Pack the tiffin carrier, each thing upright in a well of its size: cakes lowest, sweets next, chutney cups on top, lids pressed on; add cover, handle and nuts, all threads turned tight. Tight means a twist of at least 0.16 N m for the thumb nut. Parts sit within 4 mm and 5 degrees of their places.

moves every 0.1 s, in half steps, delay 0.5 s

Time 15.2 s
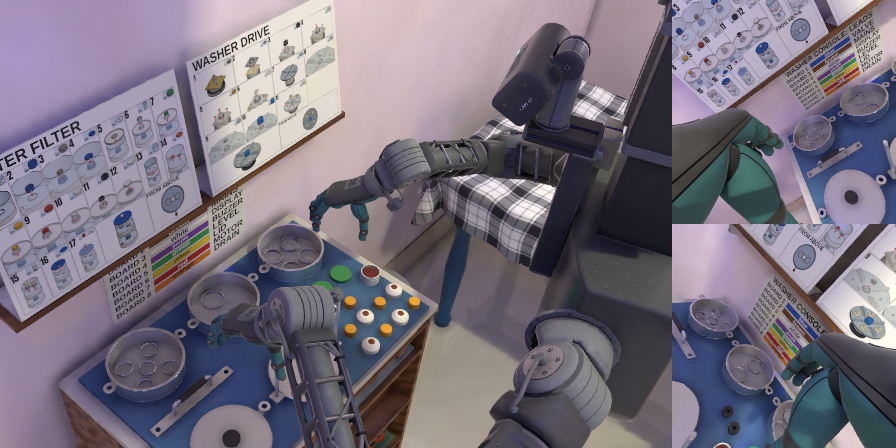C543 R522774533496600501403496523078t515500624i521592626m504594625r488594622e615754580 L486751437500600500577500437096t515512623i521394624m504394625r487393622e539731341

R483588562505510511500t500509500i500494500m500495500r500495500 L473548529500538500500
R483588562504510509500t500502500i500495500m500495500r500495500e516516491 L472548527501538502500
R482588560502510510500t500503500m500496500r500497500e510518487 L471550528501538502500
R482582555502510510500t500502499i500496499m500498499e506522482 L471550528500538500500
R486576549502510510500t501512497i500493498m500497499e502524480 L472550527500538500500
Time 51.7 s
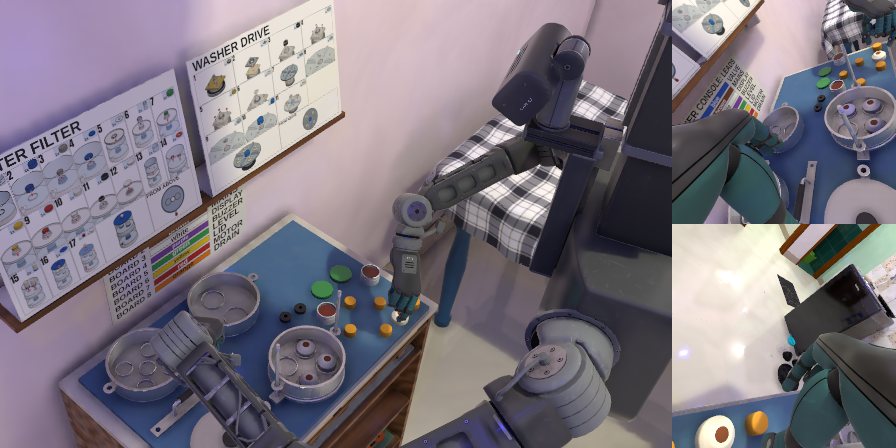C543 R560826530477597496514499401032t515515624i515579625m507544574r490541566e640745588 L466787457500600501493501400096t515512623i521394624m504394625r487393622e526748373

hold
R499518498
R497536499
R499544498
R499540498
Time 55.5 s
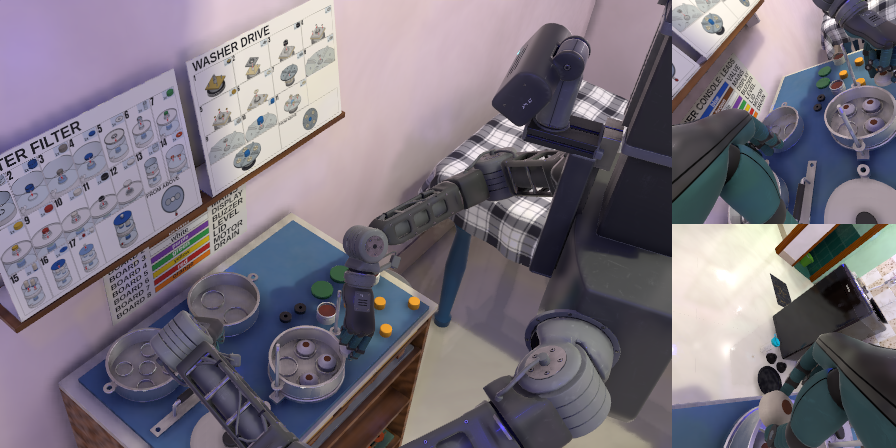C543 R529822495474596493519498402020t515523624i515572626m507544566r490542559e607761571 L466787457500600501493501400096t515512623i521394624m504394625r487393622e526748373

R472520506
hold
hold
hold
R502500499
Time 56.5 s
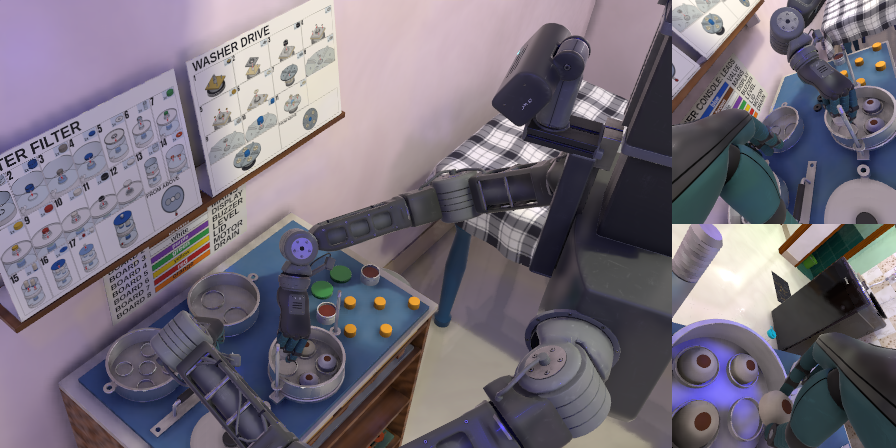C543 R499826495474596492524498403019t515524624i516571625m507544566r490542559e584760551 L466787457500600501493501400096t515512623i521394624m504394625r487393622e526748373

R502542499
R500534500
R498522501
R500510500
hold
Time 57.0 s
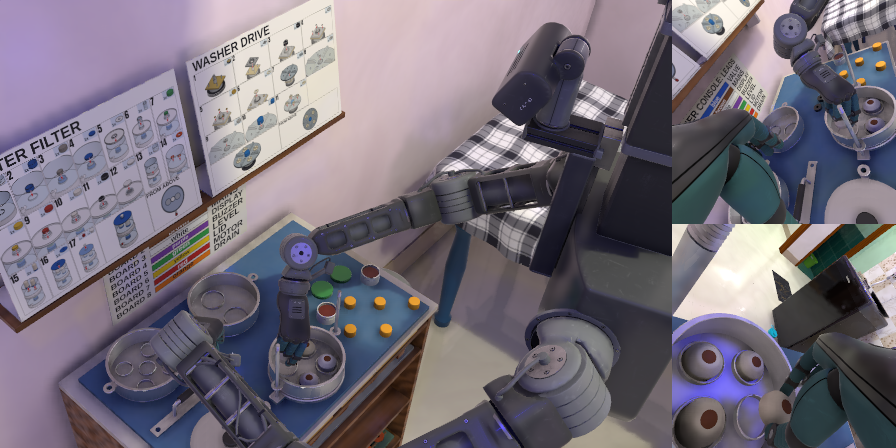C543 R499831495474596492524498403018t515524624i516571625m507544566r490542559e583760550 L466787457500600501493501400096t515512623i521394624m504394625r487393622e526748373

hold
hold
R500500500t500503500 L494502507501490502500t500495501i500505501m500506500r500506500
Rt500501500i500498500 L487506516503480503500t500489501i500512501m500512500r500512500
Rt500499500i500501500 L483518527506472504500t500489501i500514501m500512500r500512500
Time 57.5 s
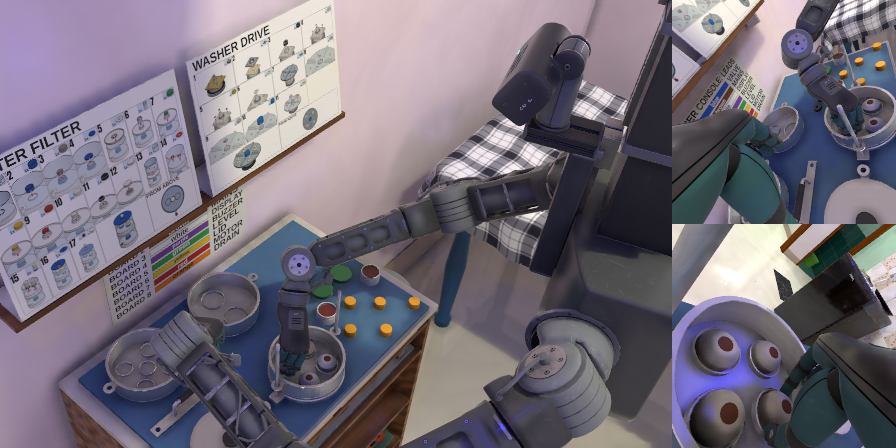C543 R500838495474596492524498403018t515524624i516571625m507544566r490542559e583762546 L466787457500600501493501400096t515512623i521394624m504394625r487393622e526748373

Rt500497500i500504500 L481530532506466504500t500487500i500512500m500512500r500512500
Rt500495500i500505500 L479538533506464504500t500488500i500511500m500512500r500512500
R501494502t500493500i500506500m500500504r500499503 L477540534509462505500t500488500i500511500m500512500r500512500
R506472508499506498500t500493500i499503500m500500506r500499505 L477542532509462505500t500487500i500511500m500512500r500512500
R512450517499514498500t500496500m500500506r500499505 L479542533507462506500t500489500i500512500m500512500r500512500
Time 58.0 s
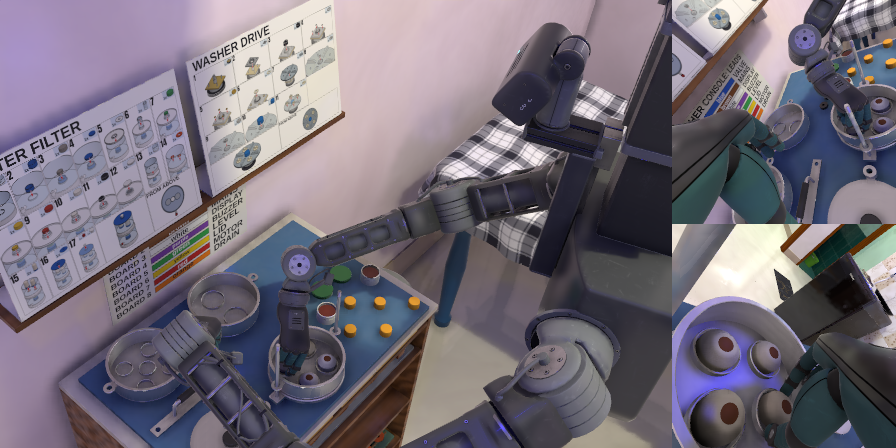C543 R500838495474596492524498403019t515523624i516571625m507544566r490542559e583762546 L464787459499600502499502400092t515507624i521401626m504400625r488399622e526749373

R522440530498524496500t500499500m499500504r500500504 L478544535507462506500t500490500i500512500m500512500r500512500
R533442540497532493500r500500502 L478544535507462506500t500491500i500506500m500507500r500507500e506520524
R537450545495538493500 L479544533506462504500t500492500i500505500m500505500r500505500
R535456546495540493500m500500501e558486569 L479542533506462504500t500497500m500503500r500503500
R535460546495538493500 L477542534507462506500m500501500
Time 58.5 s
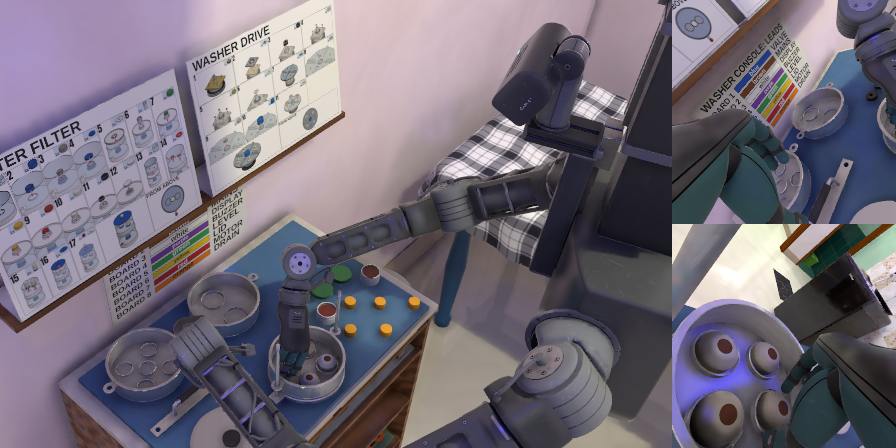C543 R500836495475596492523498403029t515517624i515577625m507543569r490541562e584762548 L459796467494600507531509405054t515488624i521420626m504419625r488418622e528754376

R535462546497538493500 L477542534507462506500t500495499i500505499m500503499
R537464545497538493500 L478542535509464505500t500499500i500501500m500501500
R535464546497538493500 L478544535509462505500
R533464547495538493500 L477548534507462506500i500498500
R535464546494538492500 L479548533505464507500
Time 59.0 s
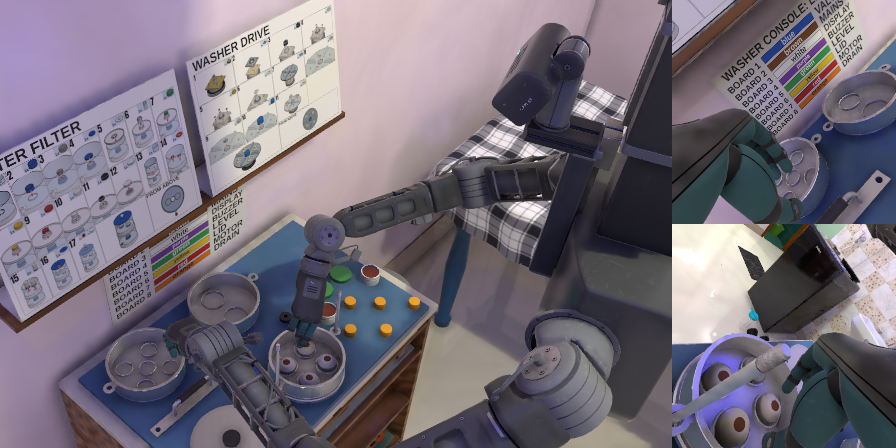C543 R507822505478597497494496400030t515516624i515577625m506543573r490540566e597760566 L453807476488599510560515422029t515475625i521432626m504431625r488431622e530760383

R535464546496538491500 L483546527504470505500
R535464546497538493500 L486540519503476503500
R535464546497540493500 L493526509
R535464546497540493500 L497510503501496502500
R532464545497538493500
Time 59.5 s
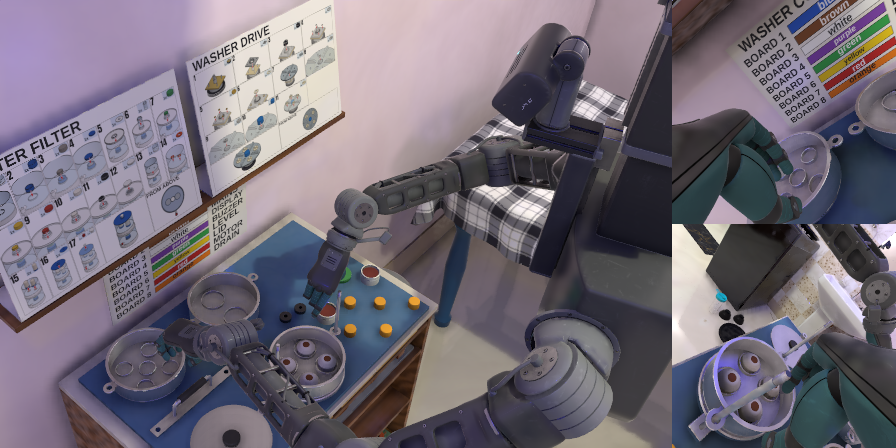C543 R517812518483599501460494408030t515516624i515577625m506543574r490540566e612755578 L447818485481597512582522447026t515474624i521433626m504433625r488432622e535768398

R532464545495538493500 L499500498
R533464547495538493500
R536464548497538493500
R535464546497538493500
R532464545497538493500
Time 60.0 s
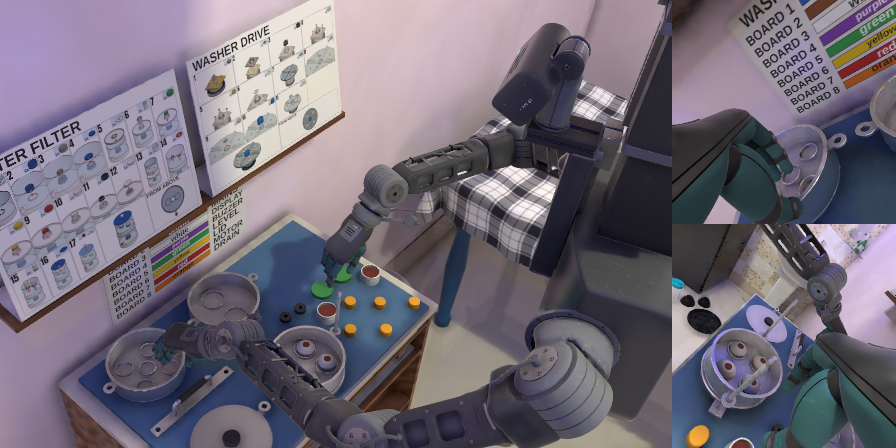C543 R526803530490599503431495428030t515516624i515577625m506543574r490540566e626748587 L444827490477597511589525462026t515474624i521433625m504433625r488432622e538770410

R527470538498532494500
R522478530498524494500
R513488516498514496500
hold
hold
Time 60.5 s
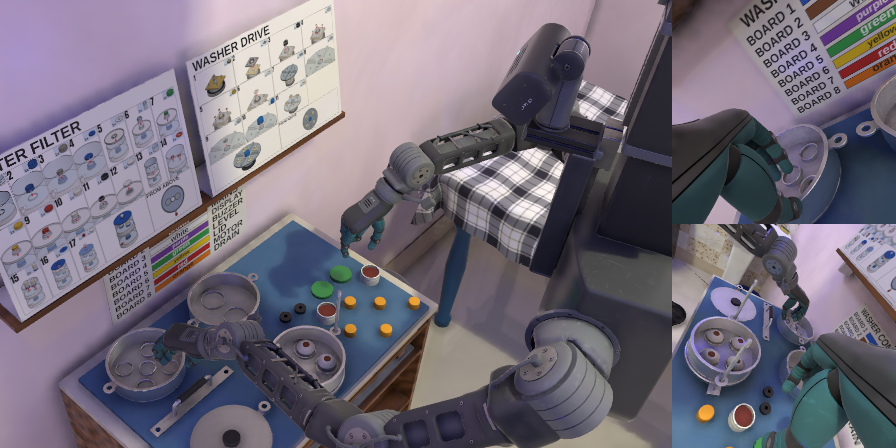C543 R535793542497600502411498455030t515516624i515577625m506543574r490540566e639738591 L444827490477597511589526462026t515474624i521433625m504433625r488432622e538770409

hold
L501522502
L502546504
L502556504
L501548502
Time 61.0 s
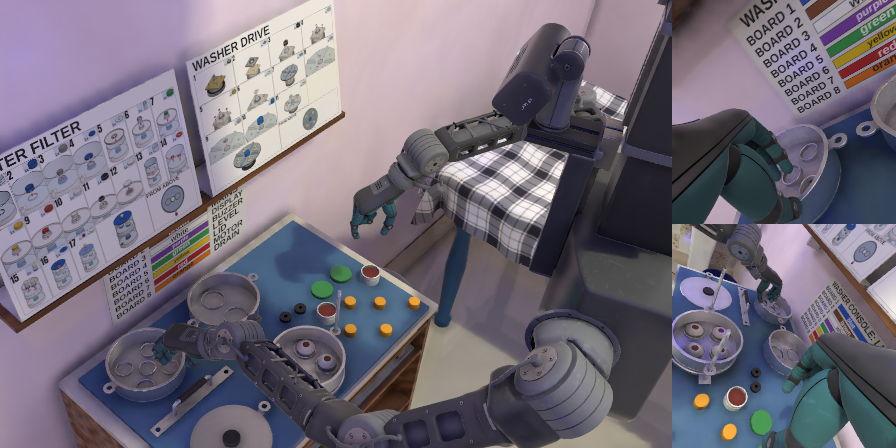C543 R540788548501600500404501473030t515516624i515577625m506543574r490540566e645732593 L444827490477597511589526462026t515474624i521433625m504433625r488432622e538770409

L499530498
hold
hold
hold
hold
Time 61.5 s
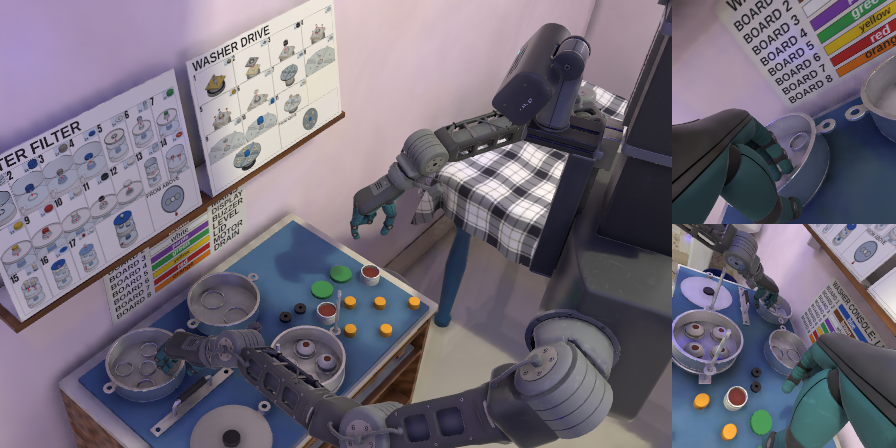C543 R540788548501600500404501473030t515516624i515577625m506543574r490540566e645732593 L444835490477597511589525462026t515474624i521433625m504433625r488432622e539770413

Lt500494500i500504500m500505500r500505500
hold
Li500504500m500505500r500505500
Lt500495500i500505500m500505500r500505500
Lt500496500m500505500r500505500
Lt500495500i500505500m500505500r500505500
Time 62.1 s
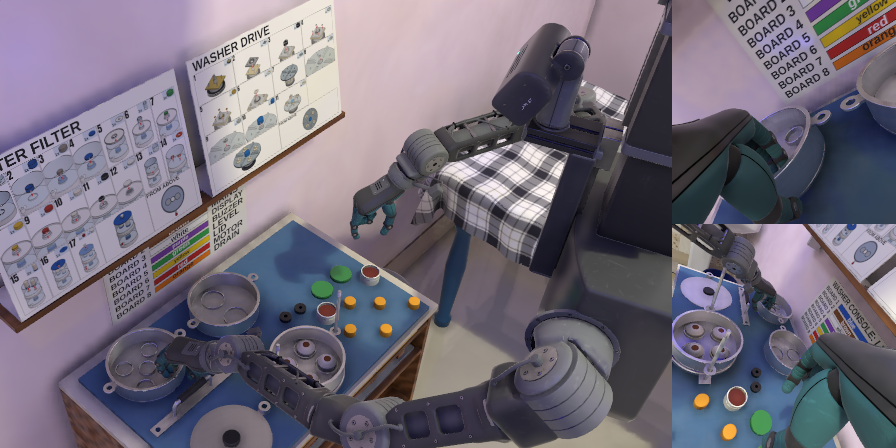C543 R540788548501600500404501473030t515516624i515577625m506543574r490540566e645732593 L444838490477597511589526462026t515474624i521433625m504433625r488432622e539769415

Lt500495500i500505500m500505500r500505500
Lt500495500i500505500m500505500r500505500
Lt500495500i500505500m500506500r500505500
Lt500499500i500503500m500502500r500506500
Lt501486495i499508497m500503498
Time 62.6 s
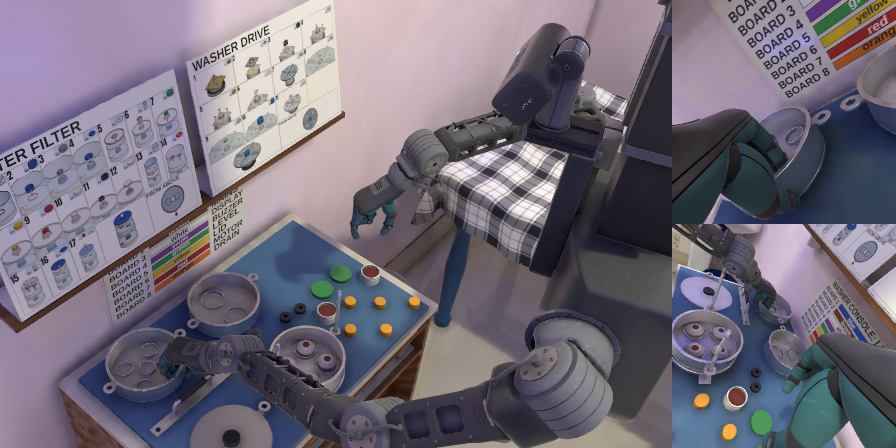C543 R540788548501600500404501473030t515516624i515577625m506543574r490540566e645732593 L444838490477597511589526462010t515466625i521440625m504441626r488441622e539769415

Lt503471486i499516492m500506495r501505498
L500496500t505462478i499521489m501509494r501507497
L501470502t505464479
L504442505t504465480i498522489m501510495r501507497
L528428519i500524488
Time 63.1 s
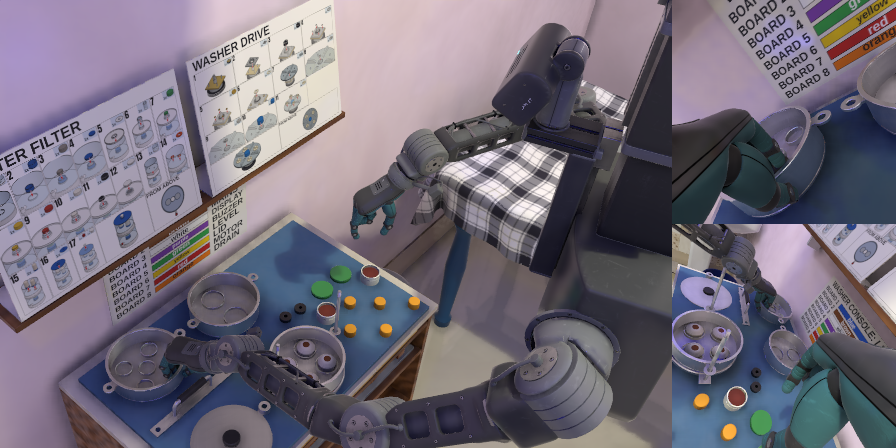C543 R540788548501600500404501473030t515516624i515577625m506543574r490540566e645732593 L444838490477597511589526462001t515462625i521445626m504447626r487448622e539769415

L555428537t502467481e512516473
L579444553500502500500
L588460558498504501500
L591468561498504501500
L592468563499504503500t499467481
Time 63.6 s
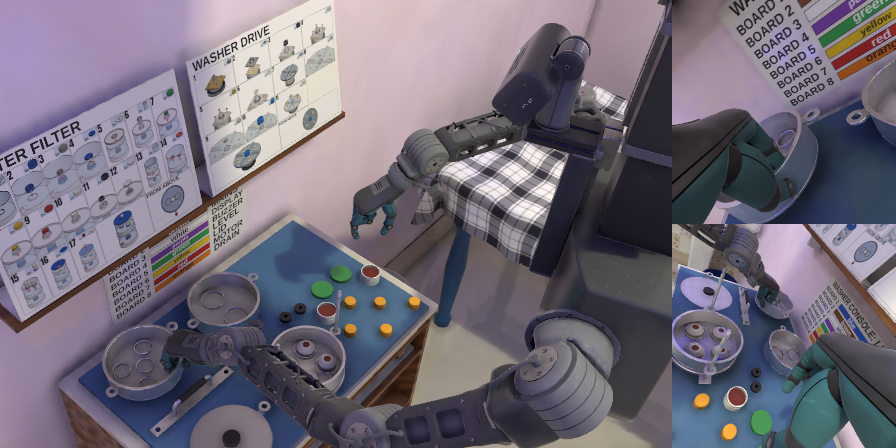C543 R540788548501600500404501473030t515516624i515577625m506543574r490540566e645732593 L445830490477597511589525462000t518458623i520444625m505449624r488451622e539770412

L593470565
L592470563500504500500
L594468562500504500500t498468482m500508496r501505497e524510527
L594468556498504501500
L596466531
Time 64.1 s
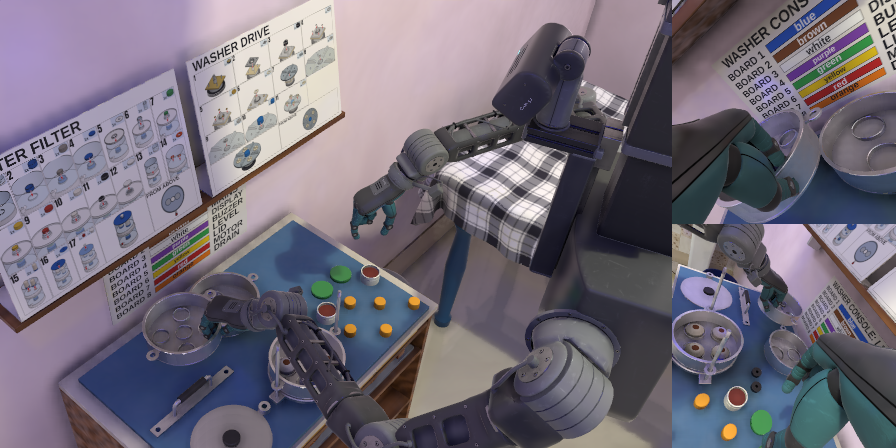C543 R540788548501600500404501473030t515516624i515577625m506543574r490540566e645732593 L466818504477597511588525460000t519457623i521445625m505449624r488450621e544775410

L598462501498504501500
L593460464t497468482
R499500498 L586460441501504502500e525526437
L582460432501504502500e524522429
L581460430498504501500e526518434
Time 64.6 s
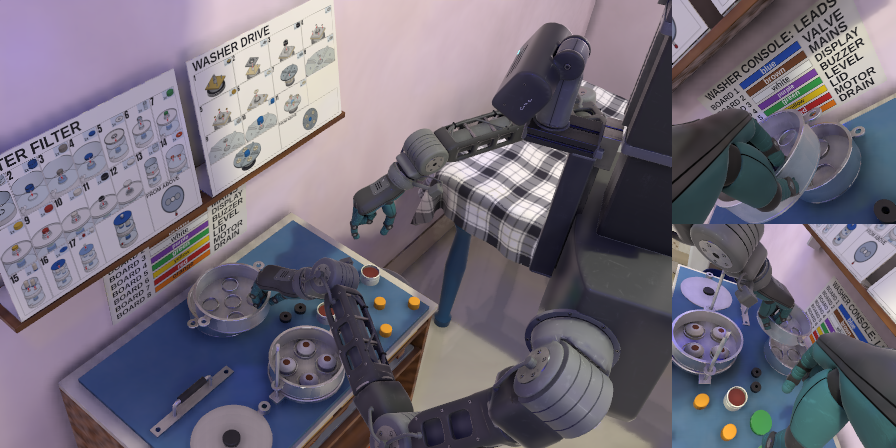C543 R540788548501600500404501473030t515516624i515577625m506543574r490540566e645732593 L490810519477597511587525457000t519457623i521445625m505449624r488450621e552779416

L581462430t496468482e529514440
L578468434498504501500
L560492448
L540518466498502501500
L518522486t495468482
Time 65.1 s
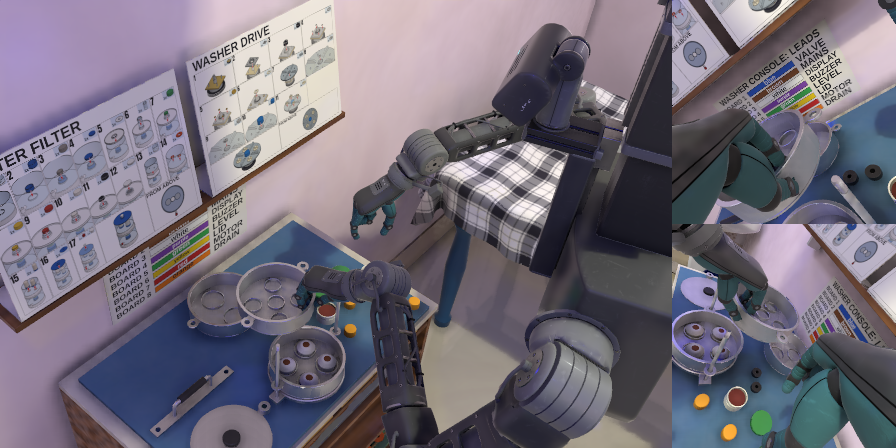C543 R540788548501600500404501472030t515516624i515577625m506543574r490540566e645732593 L513800507476596512585527455000t519457623i521445625m505449624r488450621e560785405

L505508496
hold
hold
L498504496499504503500
L499508494498508505500t494468482
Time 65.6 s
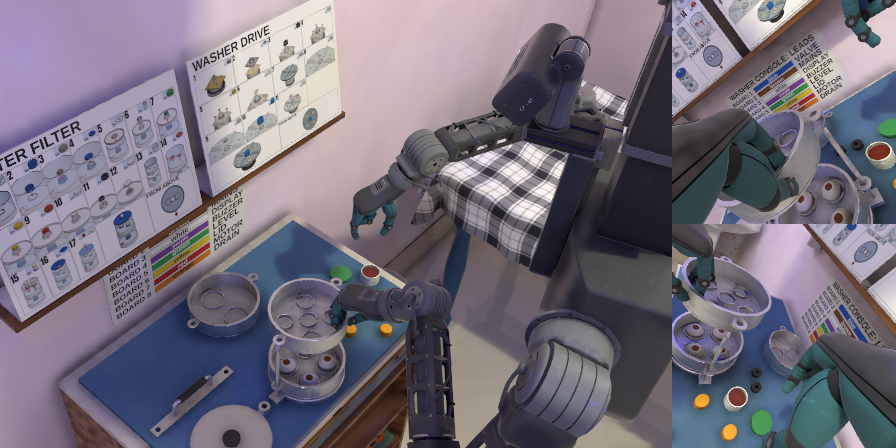C543 R540788548501600500404501473030t515516624i515577625m506543574r490540566e645732593 L529797494476597511584526453000t519457623i521445625m505449624r488450621e567788392

L499510494496510506500
L500510496496510506500
L499512498498506505500
L499514498497502503500
L499512498
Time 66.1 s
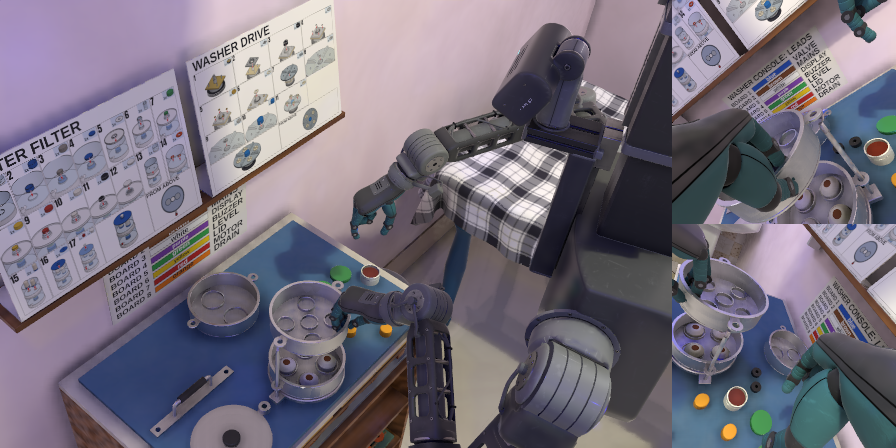C543 R540788548501600500404501473030t515516624i515577625m506543574r490540566e645732593 L529798494476596511583527451000t518457623i521445625m505449624r488450621e567788390

Lt493468482
L500500500501500502500
L500498500
hold
hold
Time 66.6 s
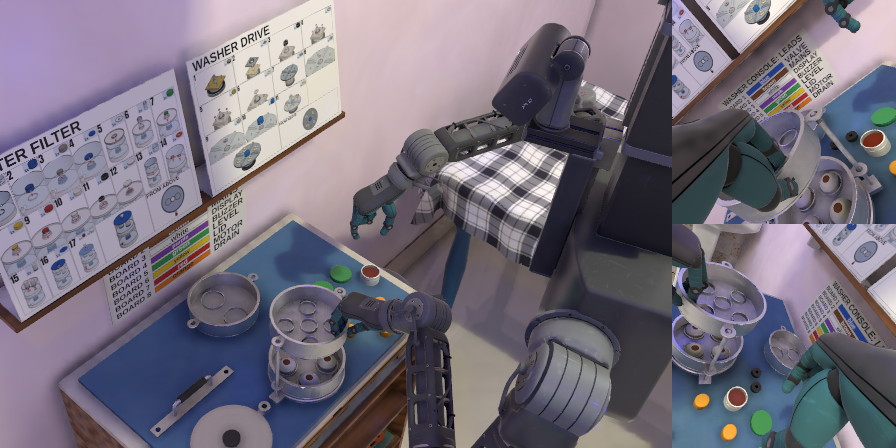C543 R540788548501600500404501473030t515516624i515577625m506543574r490540566e645732593 L529802493473596509579528446000t518457623i521445625m505449624r488450621e567787387

hold
Lt492468482i498525487
L499498503
hold
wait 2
L501500497500498500500
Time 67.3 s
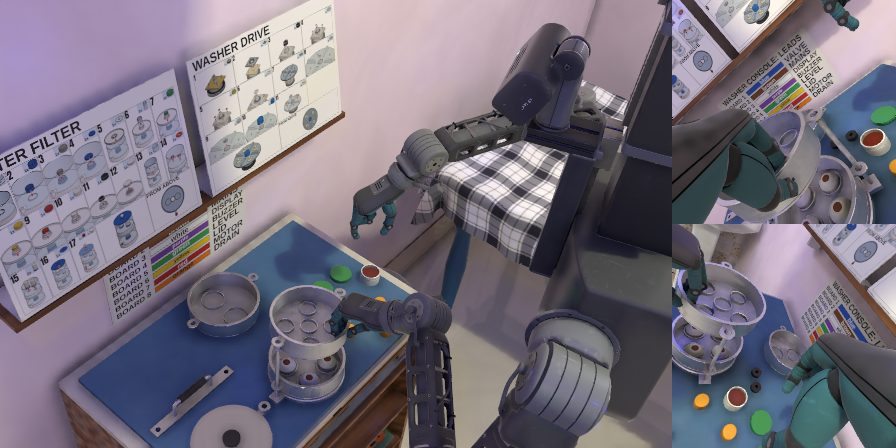C543 R540788548501600500404501473030t515516624i515577625m506543574r490540566e645732593 L529802493472596509579528446000t518457623i521445625m505449624r488450621e567787386

L501500497502496499500
L502504499506496498500
L500510500507498497500
hold
L499504498
L500500500500500500500
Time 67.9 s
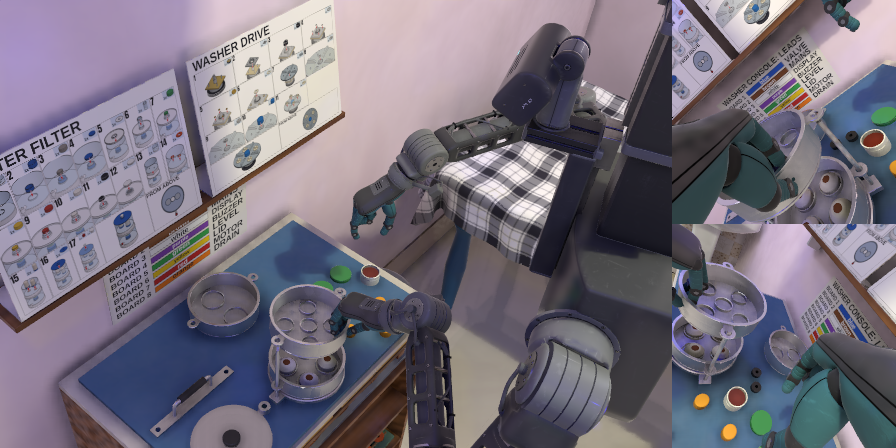C543 R540788548501600500404501473030t515516624i515577625m506543574r490540566e645732593 L528802493472596509579528446000t518458624i521445625m505449624r488450621e567787387

hold
L500504500
L501526502502500499500
L501552502504498498500e508500488
L501572502e510500487
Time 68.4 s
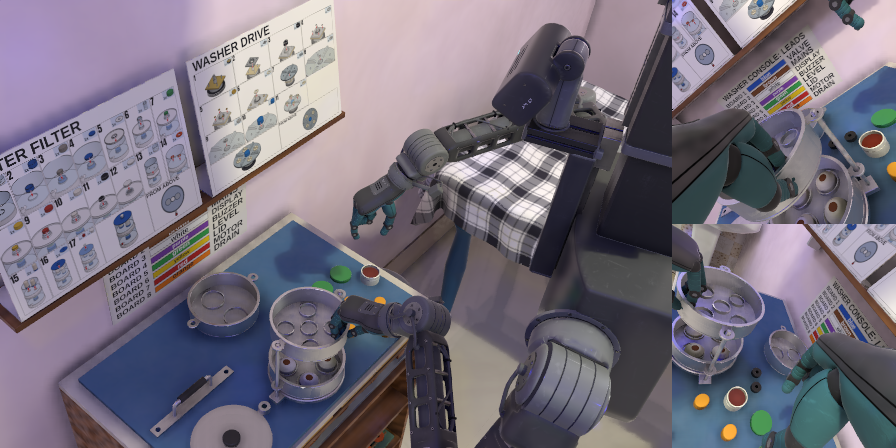C543 R540788548501600500404501473030t515516624i515577625m506543574r490540566e645732593 L529803493474596512581528449000t517458624i521445625m505449624r488450621e568788386

L498578501
L500568500
L502552499t492468482m499507497r501507497
L500526500
hold
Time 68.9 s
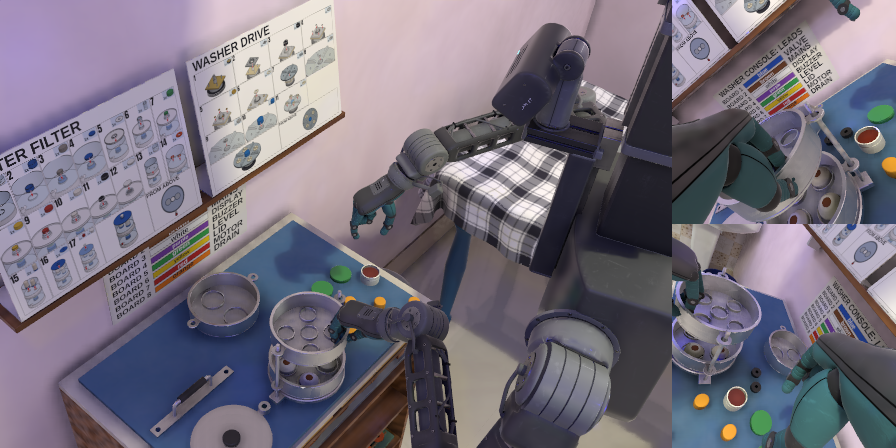C543 R540788548501600500404501473030t515516624i515577625m506543574r490540566e645732593 L529809493476596513582528449000t517458624i521445625m505449624r488450621e569788385

hold
L500502500
R500504500t500505500i500495500 L500502500500500500500t498476489i499519491m501505497r501506497
R495522498500504500500t501504500i501496500 L500500500t497491497i500507498m500502499r500502499
R489548496500508500500t500504500i500496500 L500496500t500501500i501499500m500499500r500499500
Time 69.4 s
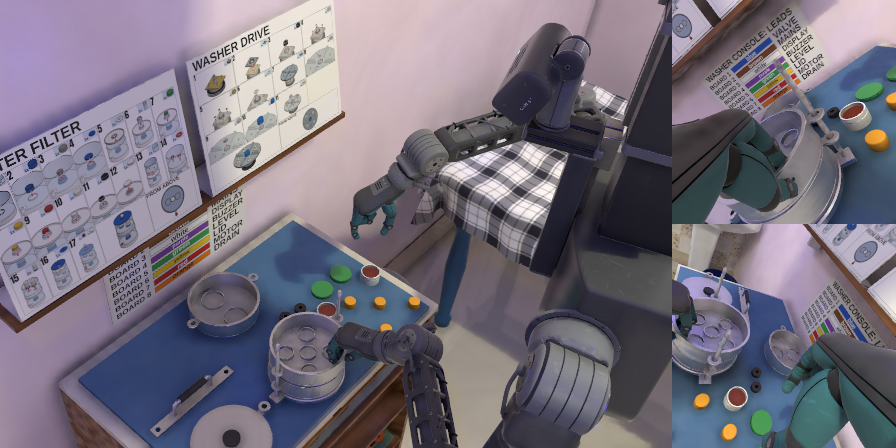C543 R540788548501600500404501473030t515516624i515577625m506543574r490540566e645732593 L529824493475596513582528450000t517458624i521445625m504449625r488450622e572788383

R486578493499510503500t500503500i500496500 Lt500503500i503497500m500497500r500496500
R484600494499512503500t500505499i500494499m500500497r500500498 Lt499505500i501495500m500495500r500495500
R484608494501512502500t500502500i500497500m500501500r501500500 Lt498515500i501487500m500486500r500482501
R484608494501512502500t500499500i500502500m500500501r500500501e480554478 Lt498515500i501487499m500486500r500485500
R484602494501512502500 Lt498509500i501494499m501490500r501491499
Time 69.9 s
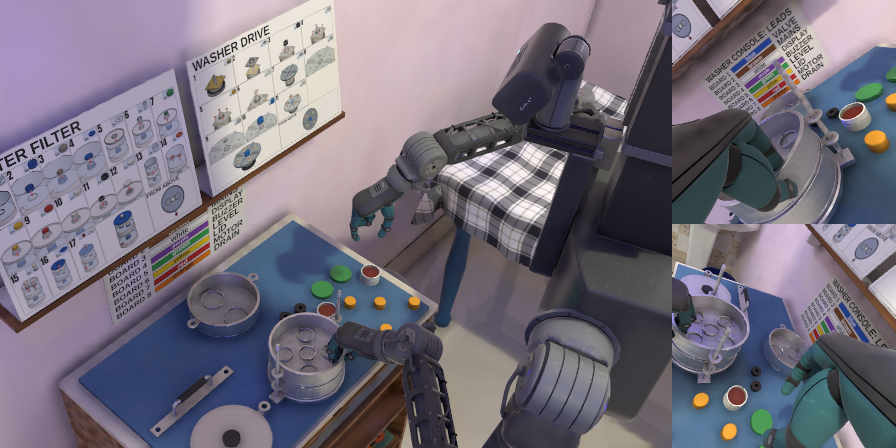C543 R539791548501600500403501474025t515519624i515574626m506543574r490540566e644733593 L529824493476596513582528450000t517458624i519444625m503449625r487450622e572788383

R487594495501510502500 Li500499500r500497499
R491578495500508500500 Li500502501
R495560498 L499496498
R496534500501502502500 L498478494499502498500
R498512501 L496454485499508498500
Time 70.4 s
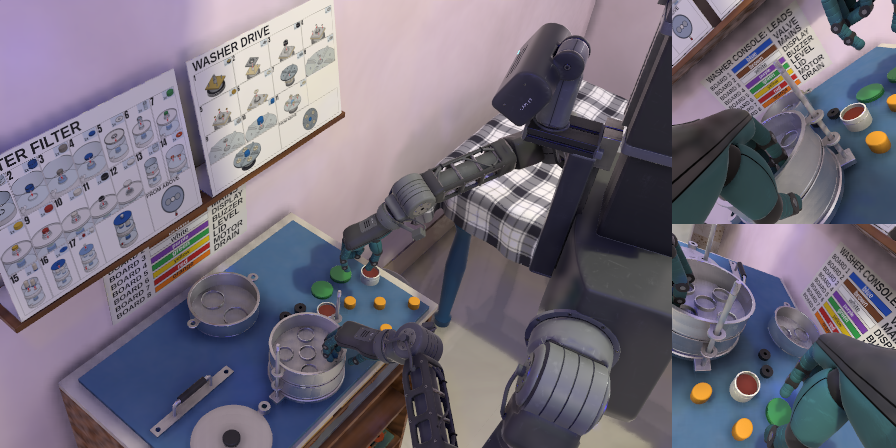C543 R535817546499600500401499484021t515522624i515572625m506543574r490540566e640745588 L529823493475596513582528450025t516473624i521431625m503434625r487433622e572788383

L487434464497516497500e461476454
L480428443494526496500
R499500498 L469434433491532495500
L463444433491534495500
L453454442491536495500
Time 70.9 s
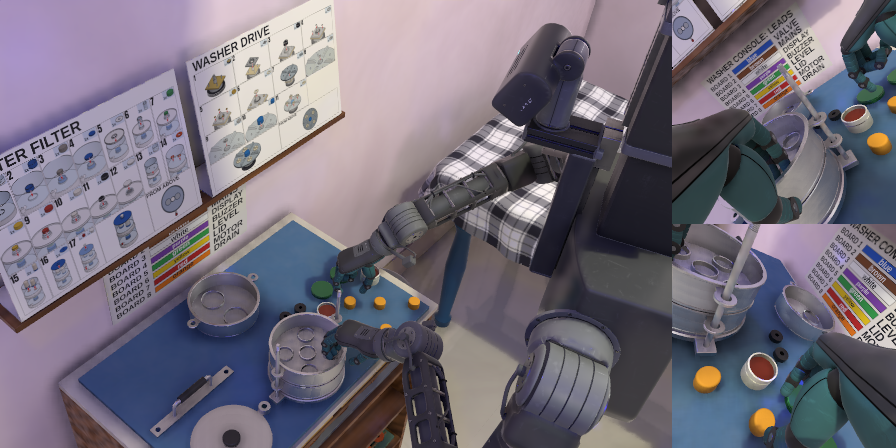C543 R534832545499600500401499489022t515521624i515573625m506543574r490540566e637755583 L529820493476596513581527449026t515474624i521432626m504433625r487432621e571788383

L442460451493536494500
L430464458493534494500
L421470464493534494500
L415474469491534495500
L410476473493534494500
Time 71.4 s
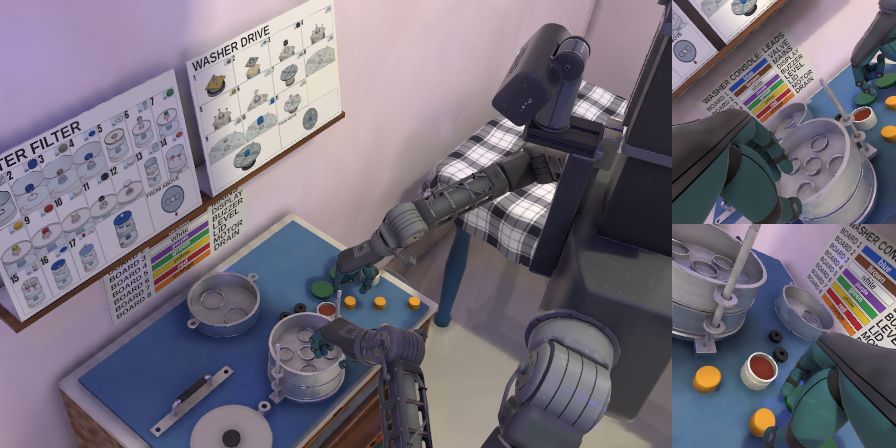C543 R534833545499600500401499489023t515521624i515573625m506543574r490540566e637755583 L522804478482598513566521428026t515474624i521433626m504433625r487432621e559778366

L408476474492534492500
L410476473492536492500
L410476473491536495500
L411476475491536495500
L414476476493536494500
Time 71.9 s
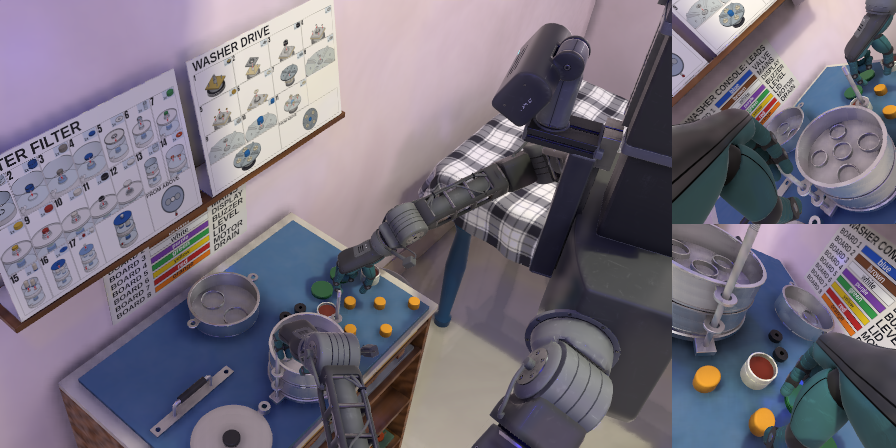C543 R534832545499600500401499489023t515521624i515573625m506543574r490540566e637755583 L503796468489599510541513410026t515474624i521433626m504433625r487432621e544759355

L416478477494534496500
L429482481494528496500
L446486486495522498500
R500500500 L470492491
L489498496498504501500
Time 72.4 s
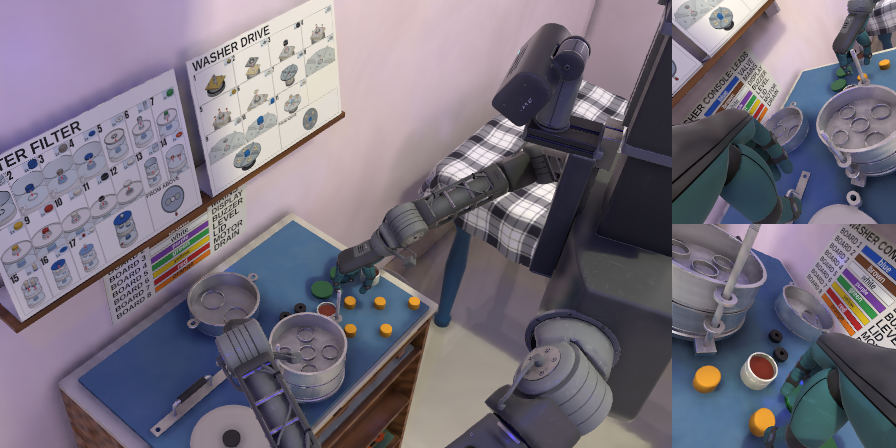C543 R534832545499600501401499489023t515521624i515573625m506543574r490540566e637755583 L480790462497600504512505401026t515474624i521433626m504433625r487432621e533750360

hold
hold
R500518500
R502538499
R501546497
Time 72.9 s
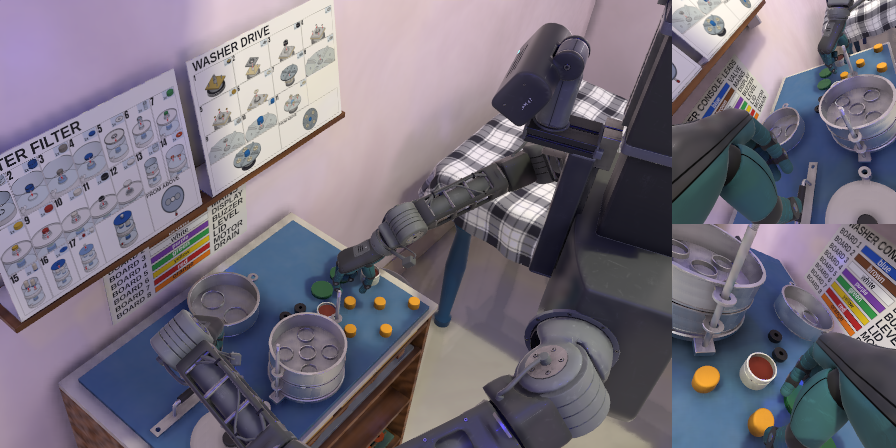C543 R533832545499600501401499489023t515521624i515573625m506543574r490540566e637755583 L466786458500600501493501400026t515474624i521433626m504433625r487432621e525746372

R500540500
R500524500
hold
R500500500
hold
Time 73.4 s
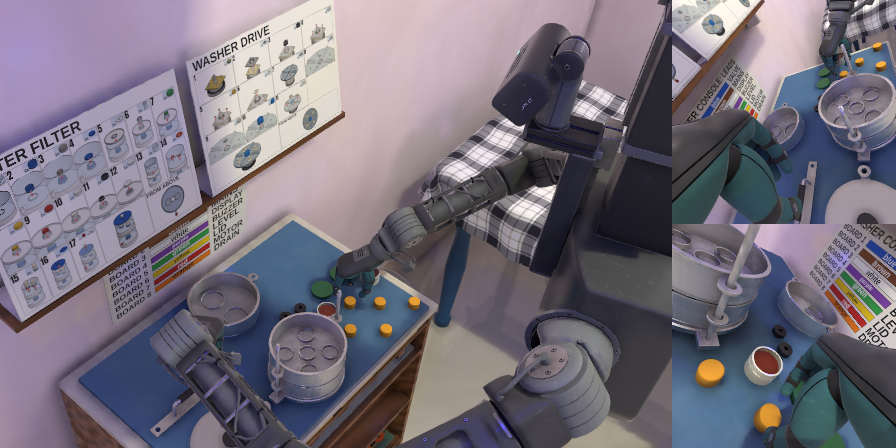C543 R534837545499600500401499489023t515521624i515573625m506543574r490540566e637757582 L466786458500600501493501400026t515474624i521433626m504433625r487432621e525746372

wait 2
Rt500504500i500495500
hold
Rt500504500i500495500
Rt500503500i500495500
Rt500503500i500495500
Rt500503500i500495500
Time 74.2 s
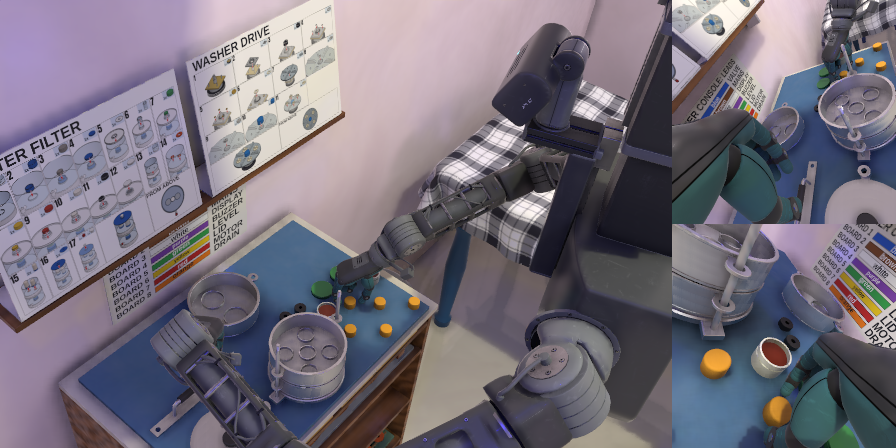C543 R534841545499600500401499489022t515521624i515573625m506543574r490540566e636759580 L466786458500600501493501400026t515474624i521433626m504433625r487432621e525746372

Rt500501500i500499500
Rt500503500i500496499m500500499r500500499
Rt500505499i500494498m500500497r500500497
Rt500506499i500493498
R500486500t500506499m500500497r500500497
R500462500i501494499m500500497r500500497
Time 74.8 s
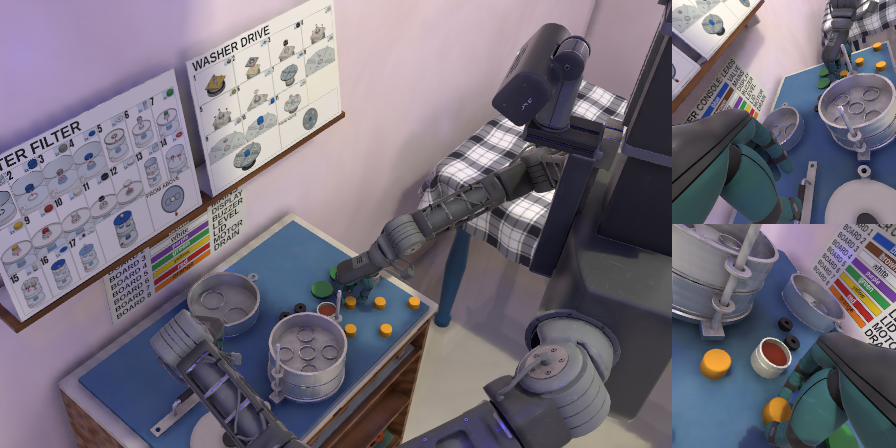C543 R534841545499600500401499489013t515526624i515565626m506543574r490540566e636759580 L466786458499600501493501400026t515474624i521433626m504433625r487432621e525746372

R498432501m500500497
R495410498500502500500m500500497r500501497
R482402493500504500500
R463408485499508498500e471484508
R441426473499514498500
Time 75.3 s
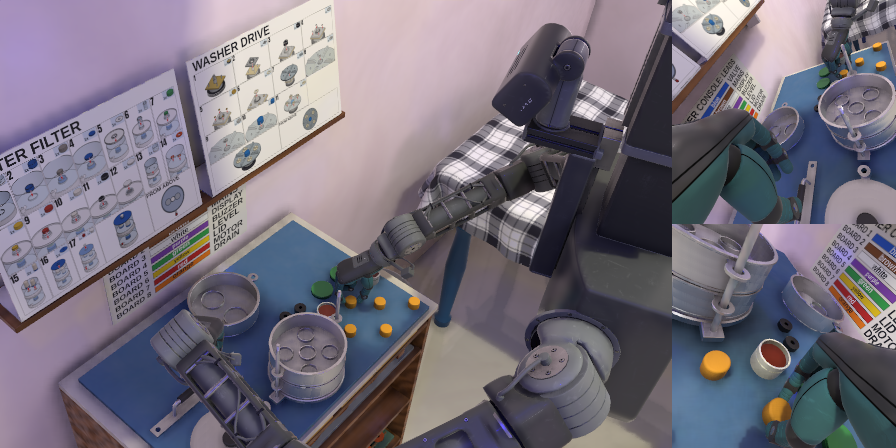C543 R534840545499600500401499489013t515526624i515564625m506543571r490541563e637759581 L466786458500600501493501400026t515474624i521433626m504433625r487432621e525746372

R420450465500518500500
R412474453500522500500m500501499
R414488441500526500500
R430494428501528502500
R451496412501528502500
